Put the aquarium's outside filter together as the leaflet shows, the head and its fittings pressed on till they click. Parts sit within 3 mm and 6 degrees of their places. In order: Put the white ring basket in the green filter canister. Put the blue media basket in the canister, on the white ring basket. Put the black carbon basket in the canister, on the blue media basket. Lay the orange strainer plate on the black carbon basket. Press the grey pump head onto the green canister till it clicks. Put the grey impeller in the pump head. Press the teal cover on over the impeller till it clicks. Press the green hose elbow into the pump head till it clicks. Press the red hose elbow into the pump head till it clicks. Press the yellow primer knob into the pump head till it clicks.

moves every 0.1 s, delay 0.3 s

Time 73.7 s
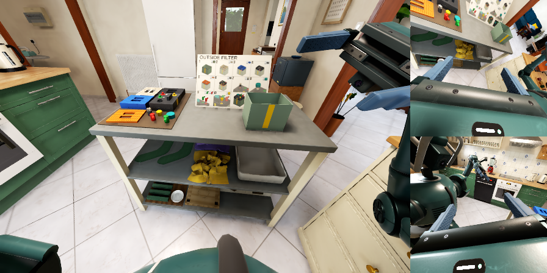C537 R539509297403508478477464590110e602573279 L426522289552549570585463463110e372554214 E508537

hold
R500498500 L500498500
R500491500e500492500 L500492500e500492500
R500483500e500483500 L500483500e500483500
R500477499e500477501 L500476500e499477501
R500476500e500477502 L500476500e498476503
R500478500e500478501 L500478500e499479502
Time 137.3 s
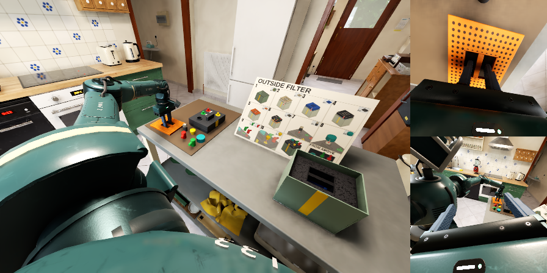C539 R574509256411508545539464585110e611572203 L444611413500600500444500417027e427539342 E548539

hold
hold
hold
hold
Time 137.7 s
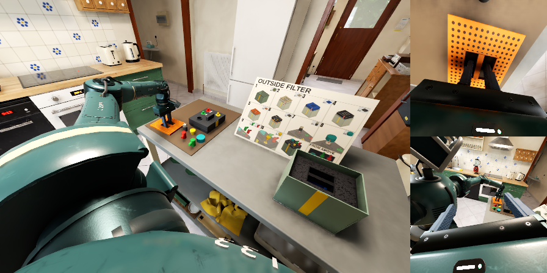C539 R574509256411508545539464585110e611572202 L444612413500600500445500417016e428539342 E548539

hold
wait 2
L500489500
L501476500
L507461499
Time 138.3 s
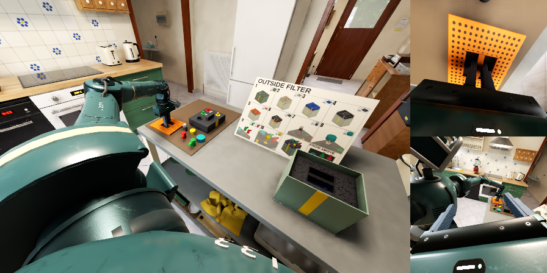C539 R574509256411508545539464585110e611572202 L444612413500600500445500417011e428539342 E548539

L513454498
L522453496
L531457493500501500500
L538464491
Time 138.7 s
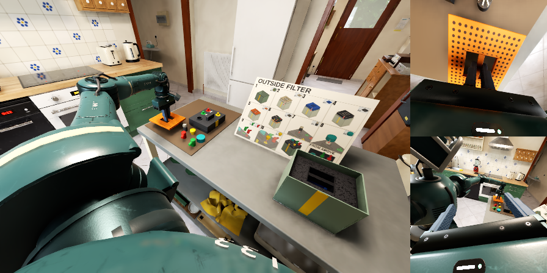C539 R574509256411508545539464585110e611572202 L447597413500600500445500416011e426537341 E548539

L542470489500500500500
L546476487
L548480485
L549483484
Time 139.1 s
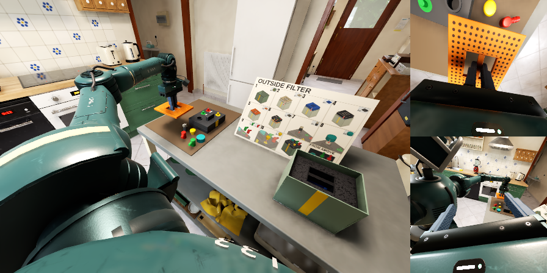C539 R574509256411508545539464585110e611572202 L462581409500600500444500417011e429533342 E548539

L549486482500501500500
L549489481e521486506
L549491480
L549492479500501499500
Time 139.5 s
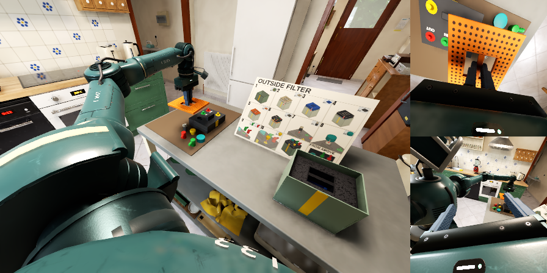C539 R574509256411508545539464585110e611572202 L483573403500600500444500417011e436529345 E548539

L549495477
L548496477499501500500
L549496476
L548497475500501500500
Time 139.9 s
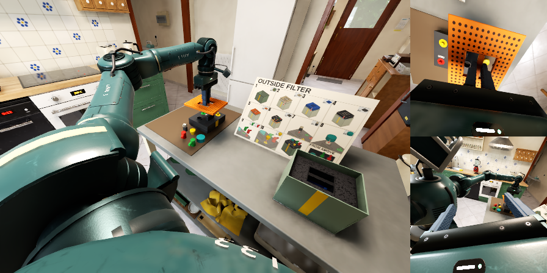C539 R574509256411508545539464585110e611572203 L501570395500600501443500418011e443525347 E548539

L547498474e529490500
L546499473500501499500
L546499472
L545501471500501500500
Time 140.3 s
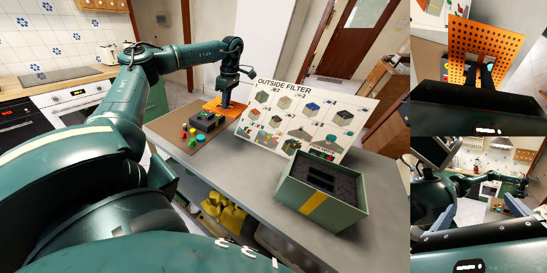C539 R574509256411508545539464585110e611572202 L522569385499600500442500418011e456522349 E548539

L544501470500501500500
L544501468
L543502468500501500500
L542502467e536495489
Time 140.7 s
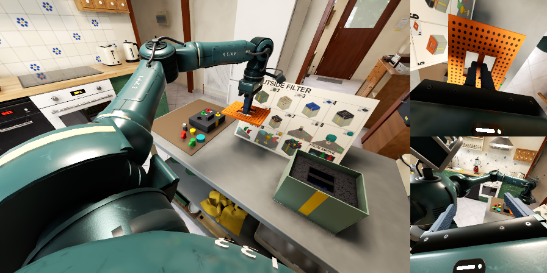C539 R574509256411508545539464585110e611572202 L545569371500600500441500419011e474518348 E548539

L541503466
L540503465500501499500
L539505463
L538505462
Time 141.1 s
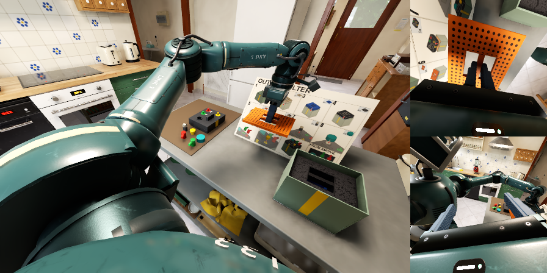C539 R574509256411508545539464585110e611572202 L561570359499600500440500420011e486517345 E548539

L536506460
L533507459
L528509459
L518509466
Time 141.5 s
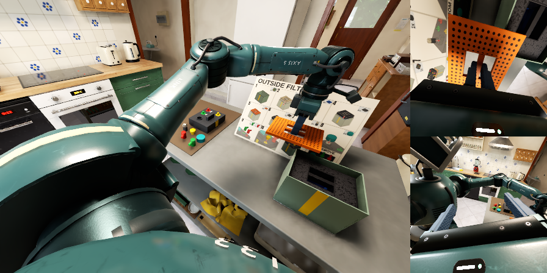C539 R574509256411508545539464585110e611572202 L578572343500600500440500420011e501518338 E548539

L508508476
L502504488
hold
L500500500
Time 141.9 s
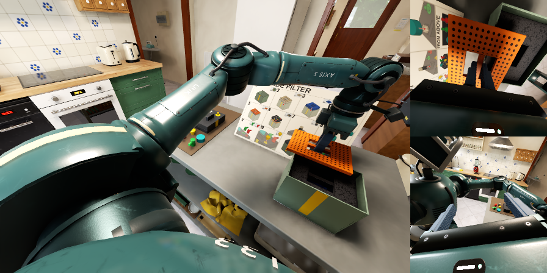C539 R574509256411508545539464585110e611572203 L588576326500600501440501420011e513519330 E548539

hold
L499500499
L497500492e498493499
L494500485e497492500
L492500479
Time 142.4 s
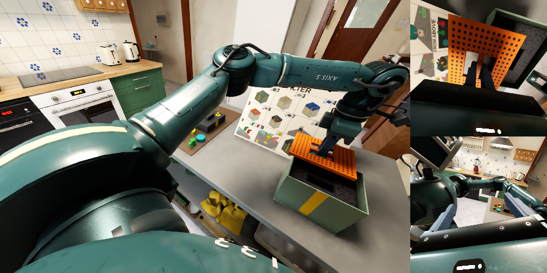C539 R574509256411508545539464585110e611572202 L588576325500600500440500420011e513520330 E548539

L490500475
L490500474
L491500475
L493501480499500501500
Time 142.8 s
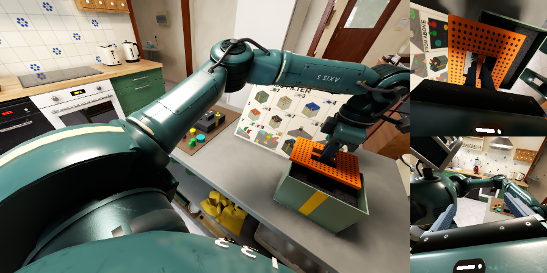C539 R574509256411508545539464585110e611572202 L585577317500600501440501420011e512517331 E548539

L495502487
L497505493
L499508498
L500510500
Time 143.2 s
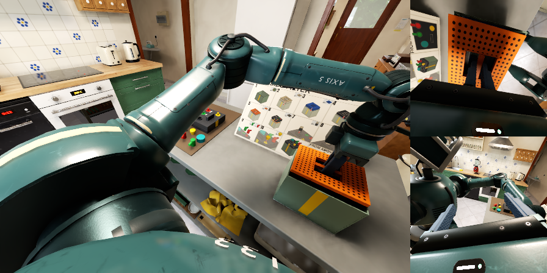C539 R574509256411508545539464585110e611572203 L582577308500600500440500420011e511515330 E548539

L500509500
L500505500
hold
hold
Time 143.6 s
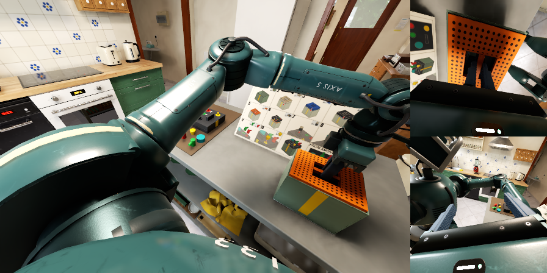C539 R574509256411508545539464585110e611572202 L582580308500600500440500420011e511517331 E548539

L500504500
L500508500
L500510500
L500509500
hold
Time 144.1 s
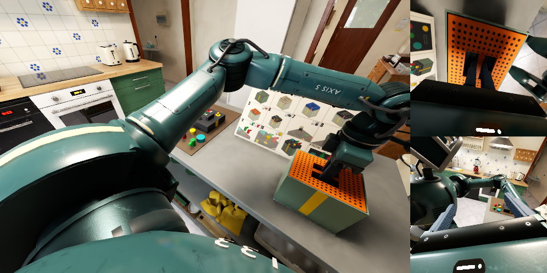C539 R574509256411508545539464585110e611572202 L582582308500600500440500420011e512518331 E548539

L500504500
hold
hold
L500502500
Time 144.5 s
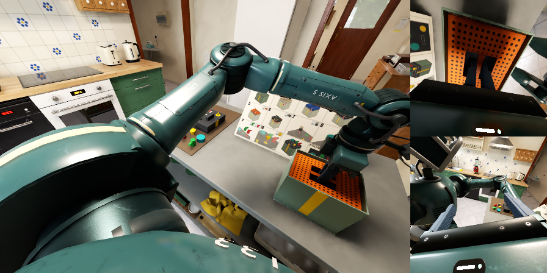C539 R574509256411508545539464585110e611572203 L582584308500600500440500420011e512519331 E548539

L500500500500500500516
hold
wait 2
L500498500
L500492500
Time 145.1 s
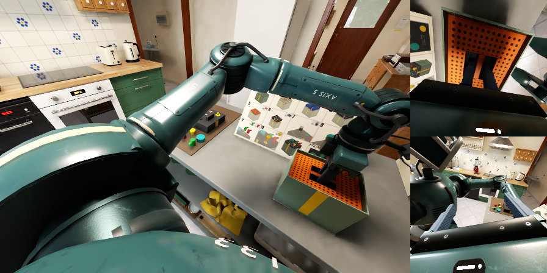C539 R574509256411508545539464585110e611572202 L582584308500600500440500420027e512519331 E548539

L500484500
L500481500
L500482500
L500489500
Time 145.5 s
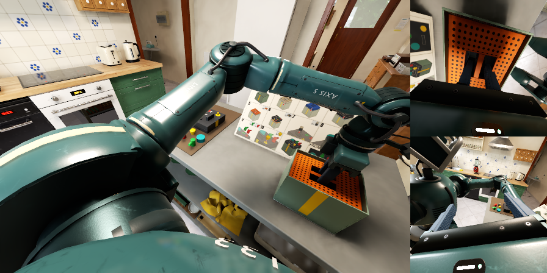C539 R574509256411508545539464585110e611572202 L582583308500600500440500420027e512518331 E548539

hold
hold
L495494507
L489488515500499500500
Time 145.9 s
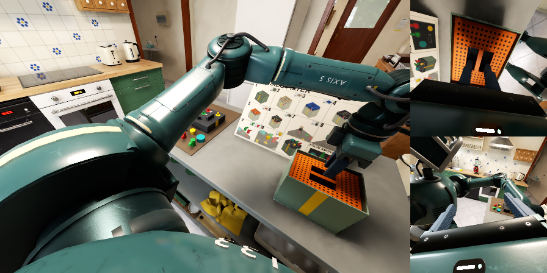C539 R574509256411508545539464585110e611572203 L582576308500600500440500420027e511515331 E548539

L480488528500495500500
L473492537500492500500e468494518
L470497542500488500500e465494518
L471499541500484500507e466498517
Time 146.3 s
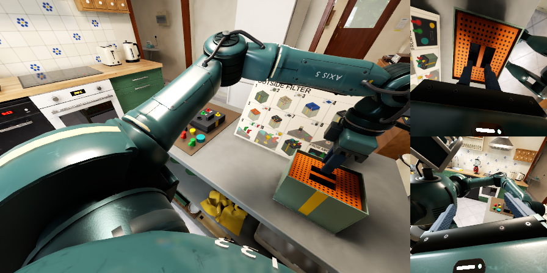C539 R574509256411507545539464585110e611572203 L579573312500600500441500420027e505514334 E548539

L472500539500482501500
L473501537500482501500
L474502536500482500500
L474503536500481500500
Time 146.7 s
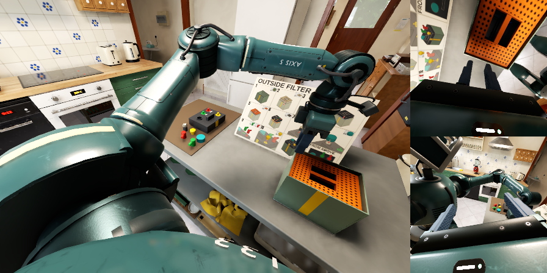C539 R574509256411507545539464585110e611572202 L566572329500600500458500409034e491513341 E548539

L473503536501481500500
L474503536501482500500
L474504537500482500500
L474504537500482501500e478503503
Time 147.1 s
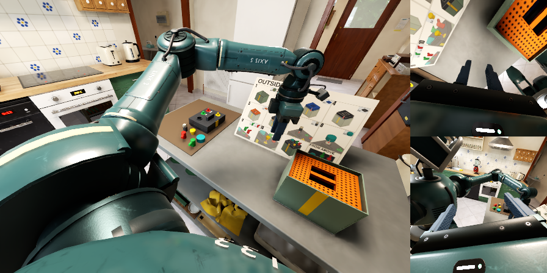C539 R574509256411508545539464585110e611572202 L555573345500600500485500401034e478515346 E548539

L474505536500482501500e480503502
L474504536500482500500e481504502
L474505537500481500500
L474506537501481500500
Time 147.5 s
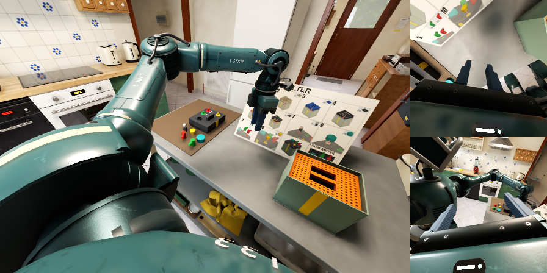C539 R574509256411508545540464585110e611572202 L544574359500600500508500400034e470516347 E548539

L474507536501482500500
L474507535500482500500
L474507536500482500500
L474508537500482500500
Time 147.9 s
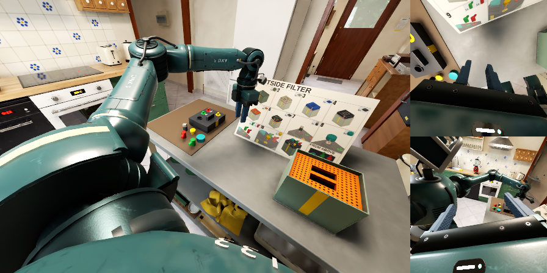C539 R574508256411508545540464585110e611572203 L533576374500600500536500407034e463518348 E548539

L473509538500482500500
L472511539500483501500
L472513540501487501500
L474516538501490500500e508508503
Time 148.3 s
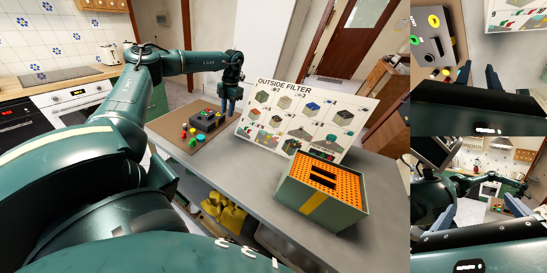C539 R574508256411508545540464585110e611572203 L521579390500600500559499419034e459522349 E548539

L480517529
L488516518501498500500
L495510508
hold
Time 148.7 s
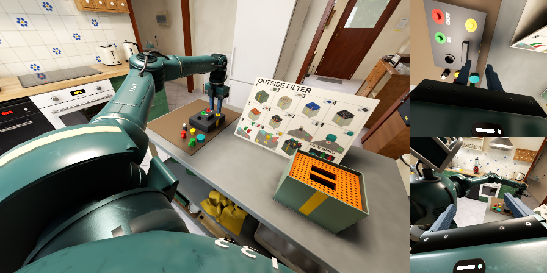C539 R574509256411508545539464585110e611572202 L508586408500600499576500434034e461527350 E548539

L500500500500500500500
hold
hold
hold
L501501502
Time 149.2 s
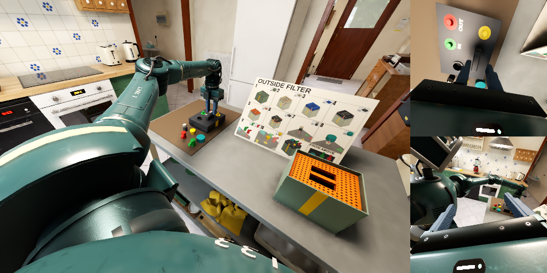C539 R574509256411508545539464585110e611572203 L506589411500600500576500435034e462529351 E548539

L501502504
L501503505
L501503505500499500500
L501504504
L501505503
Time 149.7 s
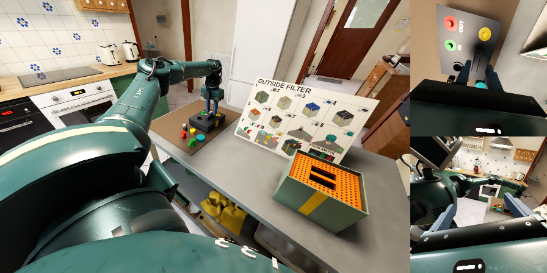C539 R574509256411508545539464585110e611572202 L506590412500600500576500435034e463529351 E548539

L500505502
L500505502
L500505502
L500506501
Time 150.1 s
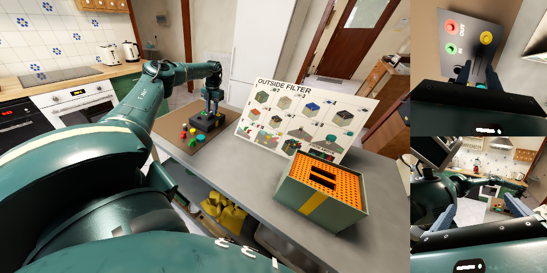C539 R574509256411508545539464585110e611572202 L506592414500600500577500436034e466531351 E548539

L500506501
L500506500
L501505500
L500506500
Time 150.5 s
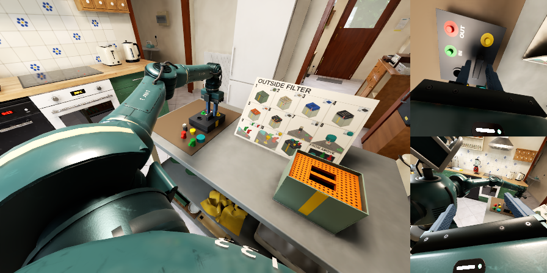C539 R574509256411508545539464585110e611572202 L506594414500600500577500436034e467532351 E548539

L500506500
L500506500
L500505500
L500504500
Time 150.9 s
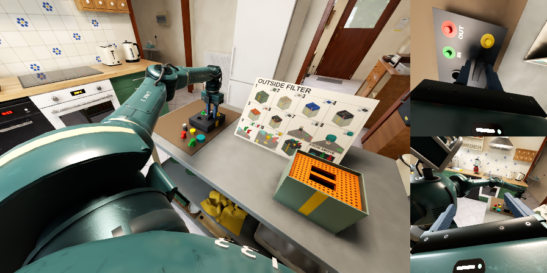C539 R574509256411508545539464585110e611572202 L506597414500600500577500436034e467533351 E548539

hold
hold
L500499500500500500466
hold
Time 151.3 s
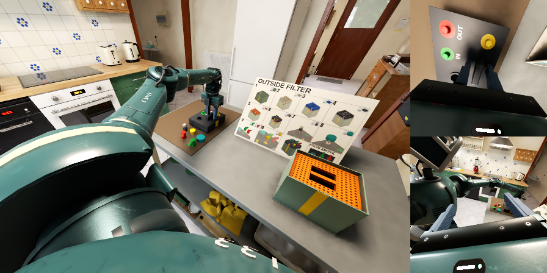C539 R574509256411508545539464585110e611572202 L506599414500600500577500436034e467534351 E548539

hold
hold
hold
hold
hold
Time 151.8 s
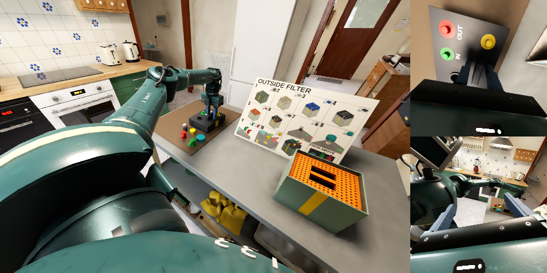C539 R574509256411508545539464585110e611572202 L506598414500600500577500436031e467534351 E548539

hold
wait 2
L500489500
L500476499
L501459495501502500500
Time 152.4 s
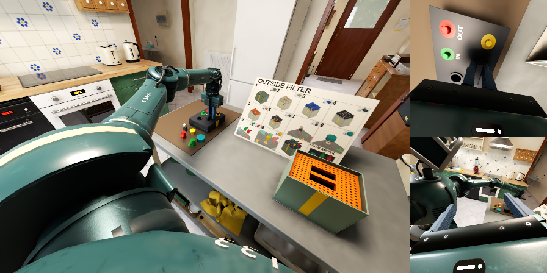C539 R574509256411508545539464585110e611572202 L506598414500600500577500436016e467534351 E548539

L502447489501504500500
L503445481500507500500
L504450472500511500500
L507458464501514500500e476478493
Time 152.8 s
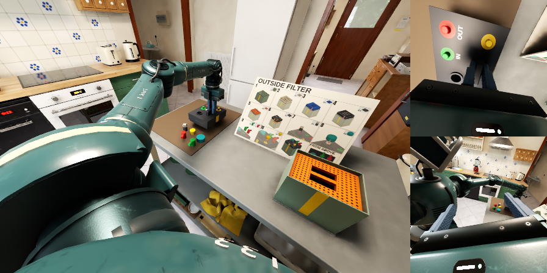C539 R574509256411508545539464585110e611572202 L507587412500600500575500434016e465530351 E548539

L510464459501517500500e479482493
L513470455500518501500e483487493
L515475453500519501500e488490495
L517479451500519500500e492491496
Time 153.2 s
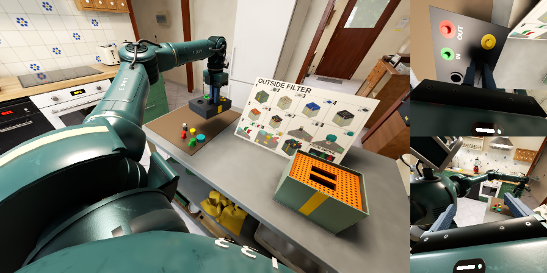C539 R574509256411508545539464585110e611572202 L509568400500600500563500422016e457520348 E548539

L519482450500519500500e495492496
L521485450500519500500e501492497
L524488451500519500500e506492498
L525491451500519500500e511490498
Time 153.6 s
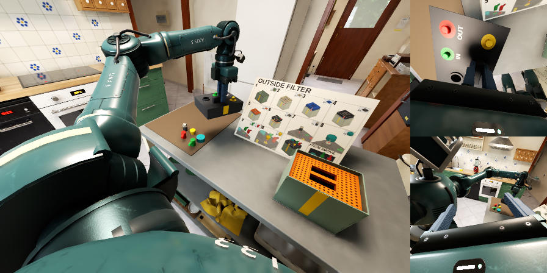C539 R574509256411508545539464585110e611572202 L516559380500600500539500408016e451516346 E548539

L526493451500519500500e515489498
L528494453500519500500e521489498
L529495454500519500500e524488497
L530497454500519500500e528488496
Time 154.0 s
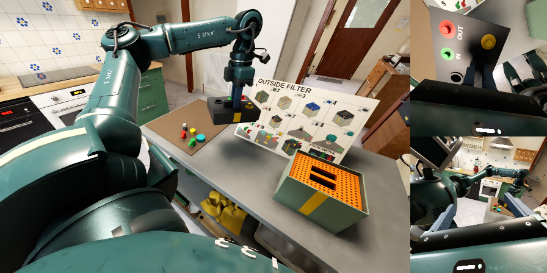C539 R574509256411508545539464585110e611572202 L527554357500600500509500400016e454511345 E548539

L532498455500518500500e531489495
L533499457500518499500e535490494
L534500458500519499500e537491492
L535502459501519500500e540493490
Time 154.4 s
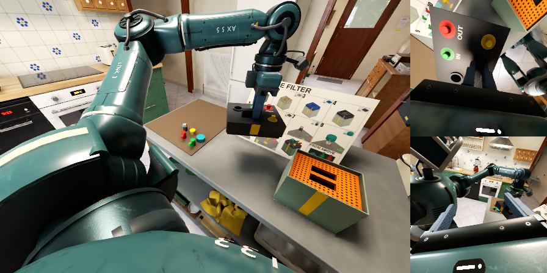C539 R574509256411508545539464585110e611572202 L539554340500600499484499401016e463507344 E548539

L537503460501518500500e543495487
L538504462500516499500e543497485
L539505463500513499500e543499482
L539508466501510499500e544502480
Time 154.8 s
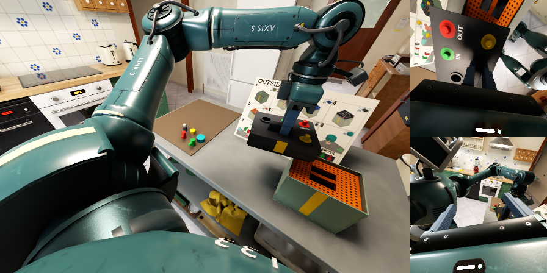C539 R574509256411508545539464585110e611572202 L556555320499600500454499411016e484504339 E548539

L538510469501507499500e541504479
L530512478500504499500e531506484
L519512487e519506490
L508507496e508503496
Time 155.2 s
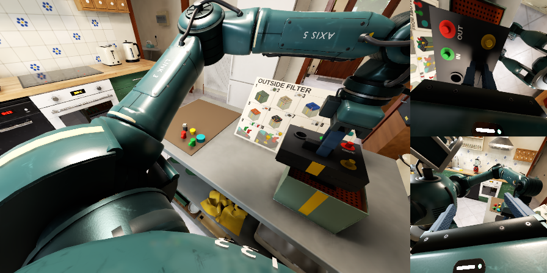C539 R574509256411508545539464585110e611572202 L572559305499600500440499420016e502505331 E548539

L502501500e502501499
L500498501e499499500
Le499498499
hold
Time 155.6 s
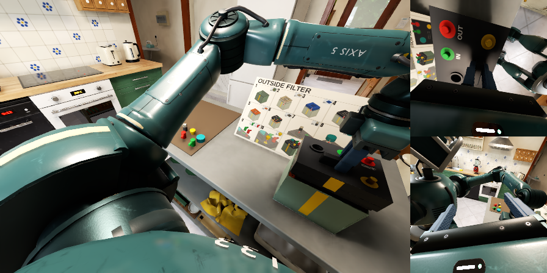C539 R574509256411508545539464585110e611572202 L578563302500600499439499421016e508507329 E548539

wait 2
L500497500501500499500
L501497504
L503497510501501499500
L505498517
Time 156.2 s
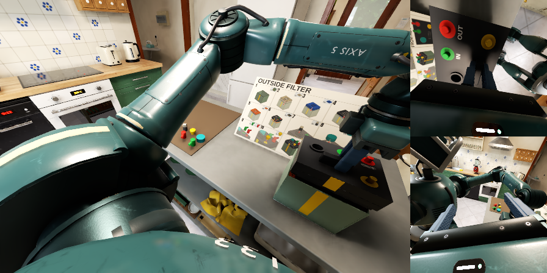C539 R574508256411508545540464585110e611572202 L578563302500600499439499420016e508506328 E548539

L506498522501501500500
L506498522
L506497519501501499500
L504497512
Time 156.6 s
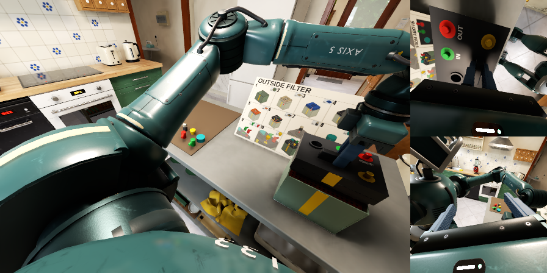C539 R574508256411508545540464585110e611572202 L579563307500600500439500421016e508508329 E548539

hold
L500498501
hold
hold
